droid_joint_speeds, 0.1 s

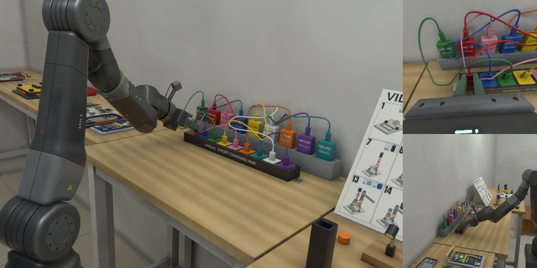R joints -22 26 105 -113 21 126, 634 186 59, 87 0 -50, 1 -100 0, 15. Torso joints 226. Base. Camera -130 -672 385, 65 70 -29, 74 -67 4

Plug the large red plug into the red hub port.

[0.03, 0.05, 0.01, -0.19, 0.01, 0.18, 1.00, 0.000, 0.000, 0.000, 0.00]
